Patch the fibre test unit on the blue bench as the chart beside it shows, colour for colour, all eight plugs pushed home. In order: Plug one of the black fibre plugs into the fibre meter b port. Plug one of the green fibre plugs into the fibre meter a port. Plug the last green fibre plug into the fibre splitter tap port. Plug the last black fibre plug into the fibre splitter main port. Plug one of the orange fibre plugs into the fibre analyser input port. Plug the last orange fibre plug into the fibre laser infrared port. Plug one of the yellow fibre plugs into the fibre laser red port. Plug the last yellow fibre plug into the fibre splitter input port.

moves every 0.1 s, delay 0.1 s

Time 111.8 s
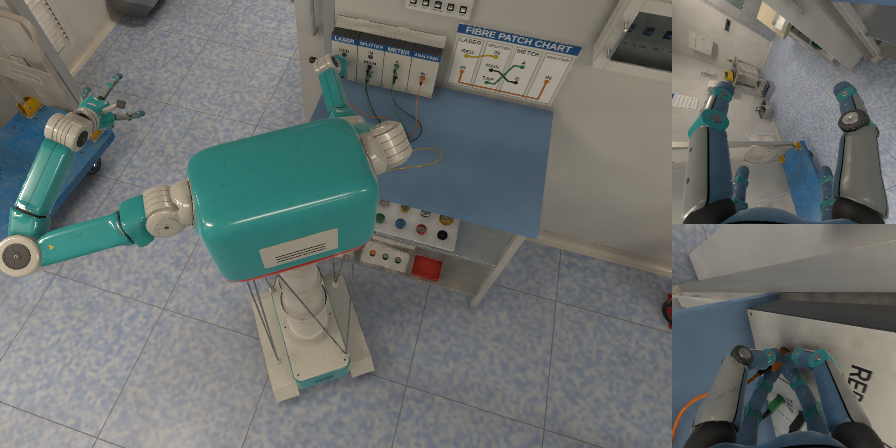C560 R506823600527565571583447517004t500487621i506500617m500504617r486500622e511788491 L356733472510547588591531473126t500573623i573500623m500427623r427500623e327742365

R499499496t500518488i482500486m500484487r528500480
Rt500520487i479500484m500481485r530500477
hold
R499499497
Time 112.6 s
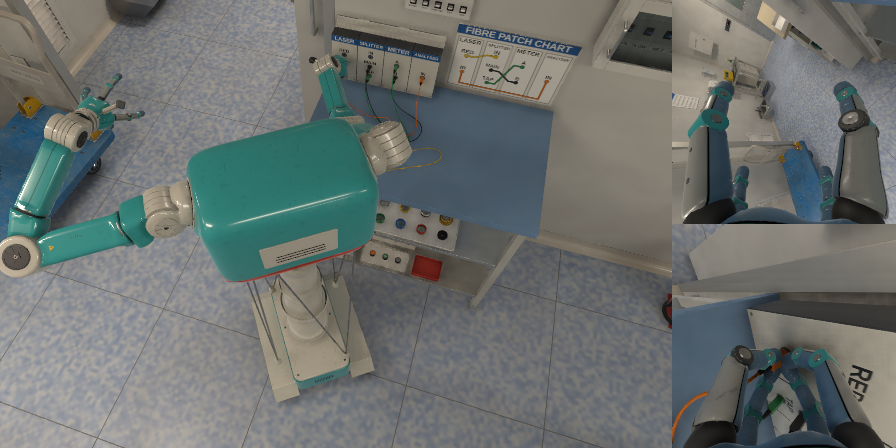C560 R506823600527565571583447517003t500488621i506500617m500504617r486500622e511787493 L356733471510546588591531473126t500573623i573500623m500427623r427500623e327742365

R502500506t500505497i494500497m500495497r509500496
R502500504t500499500i501500500m500501500r499500500
R501499502t500498500i502500500m500502500r498500500
Rt500497500i502500500m500503500r498500500
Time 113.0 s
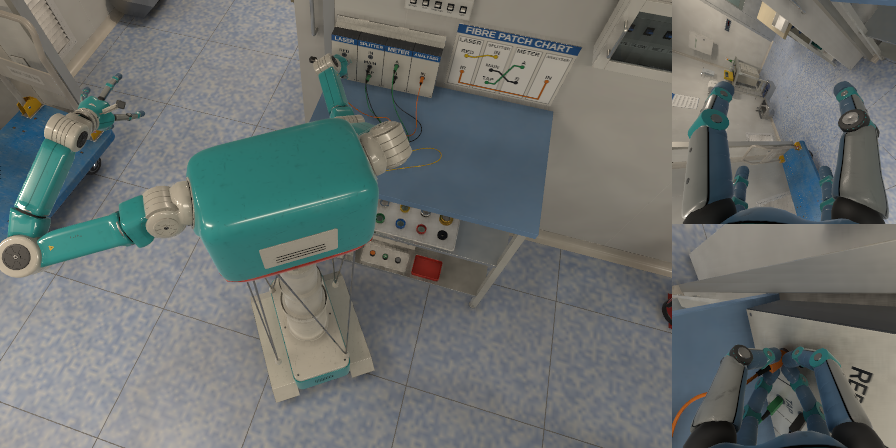C560 R506823600527565571583447517008t500486621i508500619m500507618r483500622e511787492 L356733472510547588591531473126t500573623i573500623m500427623r427500623e327742365

R500499500t500496500i503500500m500503500r498500500
Rr498500500
R500499499i503500500
Rt500501500
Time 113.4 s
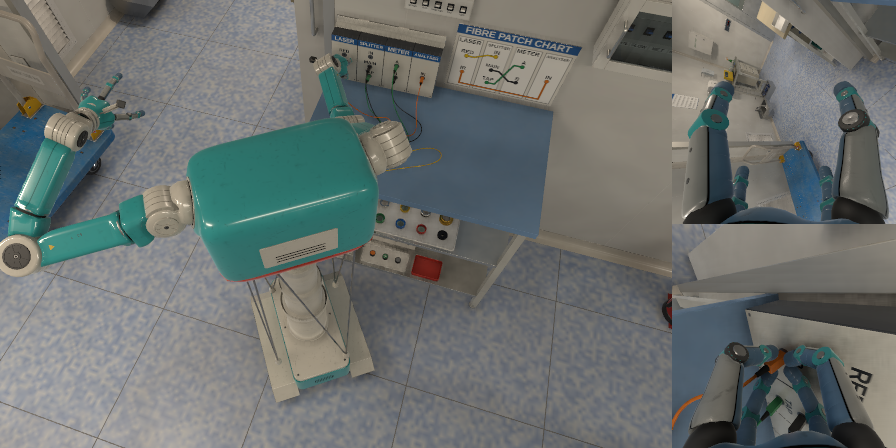C560 R506823600527565571583447517014t500482621i509500618m500509618r481500622e511787492 L356733472510547588591531473126t500573623i573500623m500427623r427500623e327742365

Rt500501500
hold
R500497498t500496501i509500502m500507502r497500500
R499490492500498500500t500494501i514500504m500511503r496500500
R497483483500496500500t500494502i517500505m500512504r495500501
